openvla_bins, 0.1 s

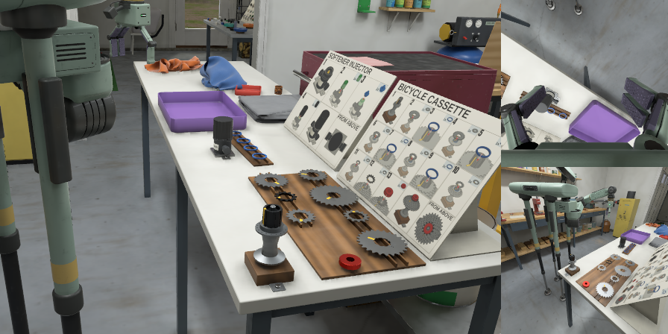R -315 -290 1360, -6 93 37, -80 -27 54, 120. Base. Camera 1322, 5 -93 -37

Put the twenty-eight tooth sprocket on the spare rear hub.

144 137 123 128 123 125 255 128 128 128
